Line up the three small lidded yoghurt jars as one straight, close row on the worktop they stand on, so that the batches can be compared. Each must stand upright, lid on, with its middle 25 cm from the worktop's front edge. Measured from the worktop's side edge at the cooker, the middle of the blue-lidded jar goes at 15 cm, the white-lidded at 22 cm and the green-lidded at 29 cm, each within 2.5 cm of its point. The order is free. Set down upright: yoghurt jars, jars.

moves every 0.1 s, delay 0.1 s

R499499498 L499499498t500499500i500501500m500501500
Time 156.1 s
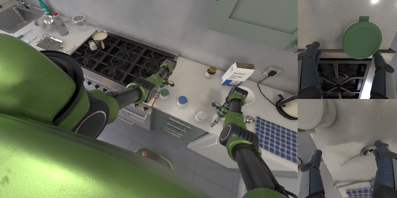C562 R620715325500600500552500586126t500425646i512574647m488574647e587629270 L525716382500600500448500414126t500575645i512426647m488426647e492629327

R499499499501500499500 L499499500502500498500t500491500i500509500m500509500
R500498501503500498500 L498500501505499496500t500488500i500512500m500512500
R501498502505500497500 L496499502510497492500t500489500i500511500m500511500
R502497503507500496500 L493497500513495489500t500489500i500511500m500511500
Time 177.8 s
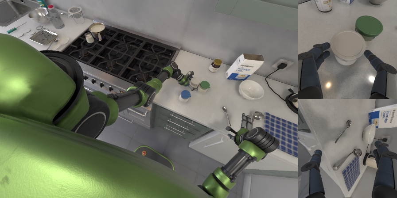C562 R626678297540565565534424555126t500425646i512574647m488574647e552656212 L583697384577561518522500403091t500555645i512447647m488446647e492633323

L482481495
L475473493
L469466487500499500500
L464463481500497500500
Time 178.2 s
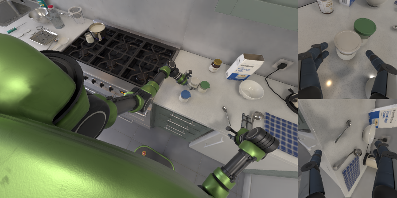C562 R626678297540565565534424555126t500425646i512574647m488574647e552656212 L576690382577561518523500403094t500556645i512445647m488445647e485640316

L462467470500495500500
L461474462500494500500
L461483455500493500500
L462489451500493500500
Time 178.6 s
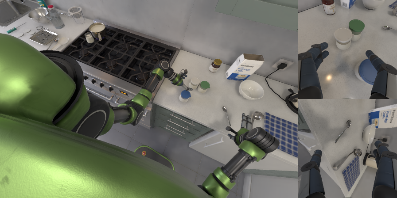C562 R626678297540564565534424555126t500425646i512574647m488574647e552656213 L564681372575562523529500404094t500556645i512445647m488445647e475650301

L463493449500493500500
L465496449500494500500
L472501456500495500500
L481504466
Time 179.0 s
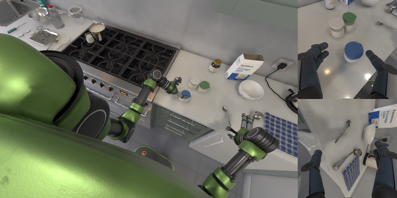C562 R627678297540564565534424555126t500425646i512574647m488574647e552656213 L553680357573562528536500407094t500556645i512445647m488445647e464656282

L490504480
L495503490
hold
hold
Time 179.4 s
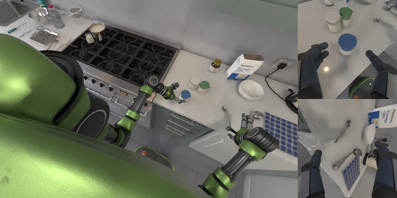C562 R627678297540564565534424555126t500425646i512574647m488574647e552656213 L550681352573562529537500407094t500556645i512445647m488445647e462656277

hold
hold
L506508502t500495500i500504500m500504500
L513519505
L520531508t500495500i500504500m500504500
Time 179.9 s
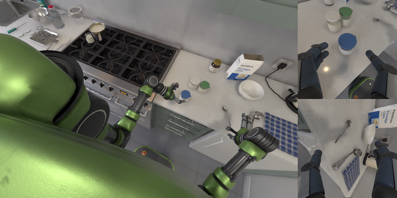C562 R627678297540564565534424555126t500425646i512574647m488574647e552656213 L551682352573562529537500407090t500554645i512447647m488447647e462656278

L524538509t500495500i500504500m500504500
L523535509t500495500i500504500m500504500
L520529507t500495500i500504500m500505500
L515519506t500495500i500504500m500505500
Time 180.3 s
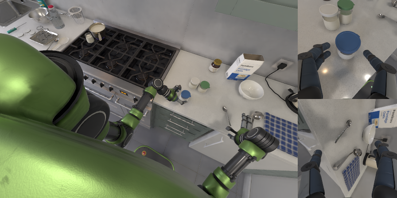C562 R627678297540565565534424555126t500425646i512574647m488574647e552656213 L559694355573562529537500407079t500548645i512451647m488451647e466655282

L511512503t500495500i500504500m500505500
L506506502t500495500i500505500m500505500
Lt500495500i500505500m500505500
Lt500495500i500505500m500505500
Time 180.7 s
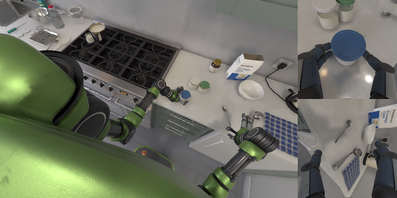C562 R627678297540565565534424555126t500425646i512574647m488574647e552656213 L562698356573562529537500407069t500542645i512456647m488457647e468655285

Lt500495500i500505500m500505500
Lt500495500i500505500m500505500
Lt500495500i500505500m500505500
Lt500501500i500505500m500501500
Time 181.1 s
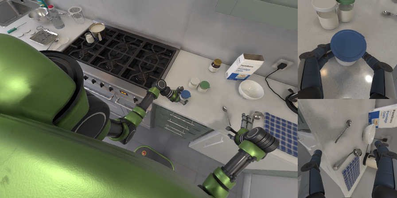C562 R627678297540565565534424555126t500425646i512574647m488574647e552656213 L562698357573562529537500407058t500537645i512462647m488462647e468655285

Lt500501500i500505500
Lt500497500i500502500m500502500
L500499499t500488498i500506499m500508499
Lt500481496i500510498m500513498
Lt500481495i500513497m500514497
L500496502t500481496i500515497m500516497
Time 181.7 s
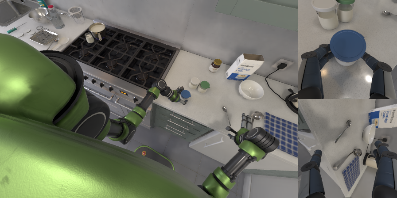C562 R627678297540565565534424555126t500425646i512574647m488574647e552656213 L562698356573562529537500407054t500534645i512464647m488463647e468655285

L500492506t500482496
L501484514
L501478521500501499500
L501475525500502499500
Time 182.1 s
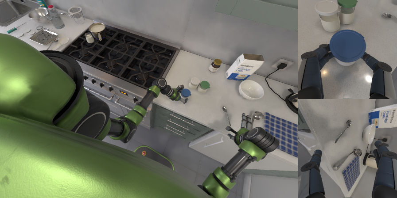C562 R627678297540565565534424555126t500425646i512574647m488574647e552656213 L563696359573562529537500407054t500534645i512464647m488463647e468655286

L501478525
L500485518500502500500
L500491510
hold
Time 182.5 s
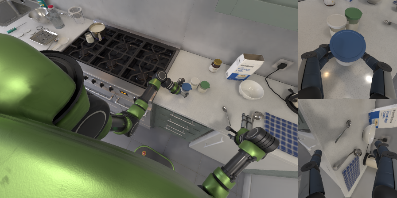C562 R626678297540565565534424555126t500425646i512574647m488574647e552656212 L563689367574562527535500406054t500534645i512464647m488463647e472653293

L499497500500500500500
hold
hold
L499498510
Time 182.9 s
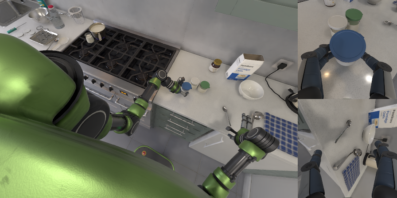C562 R626678297540565565534424555126t500425646i512574647m488574647e552656213 L563689367574562527535500406054t500534645i512464647m488463647e472653294

L500498522500501500500
L500497538500503500500
L501498548500504500500
L503503554500505500500
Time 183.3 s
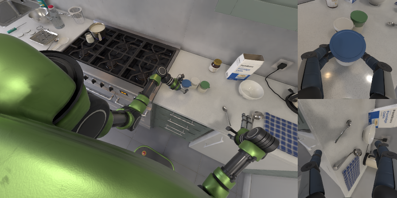C562 R627678297540565565534424555126t500425646i512574647m488574647e552656213 L564689377575562525532500405054t500534645i512464647m488463647e476649303

L505509552500505500500
L507515540
L507520525501502500500
L506519511
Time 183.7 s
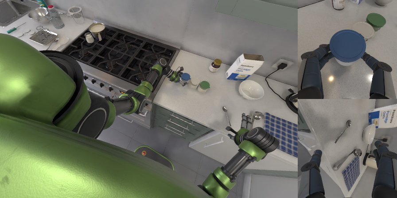C562 R626678296540565565534424555126t500425646i512574647m488574647e552656212 L566694391576561522528499404054t500534645i512464647m488463647e482639320

L504515503
L502510500
L501506499
hold
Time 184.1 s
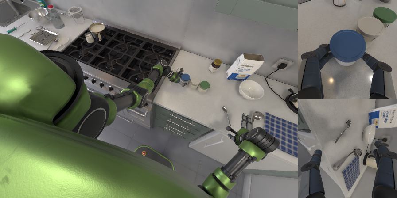C562 R626678297540564565534424555126t500425646i512574647m488574647e552656212 L567698392576561522528500404054t500534645i512464647m488463647e484636323

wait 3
Lt500491499i500508499m500508499
L499499499t500499500i500500501m500500501
Lt500501500i500498500m500498500
Lt500502500i500497500m500497500
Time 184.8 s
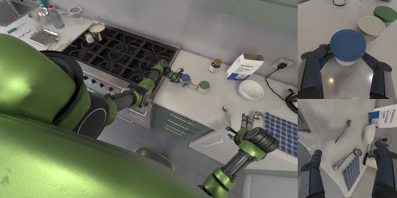C562 R626678297540564565534424555126t500425646i512574647m488574647e552656213 L567698393576561522528500404056t500536645i512463647m488462647e484636324

Lt500503500i500496500m500497500
L498498499t500509500i500493500m500493500
L497497499t500517500i500485500m500485500
L496496498t500523500i500479499m500478499
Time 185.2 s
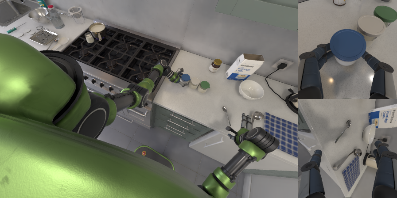C562 R626678297540565565534424555126t500425646i512574647m488574647e552656212 L567698392576561522528500404073t500545645i512455647m488454647e484636323

L493492497t500526500i500479499m500475499
L489487496t500520501i500479500m500481500
L482476494i500486500m500487500
L476464492t500507500i500491500
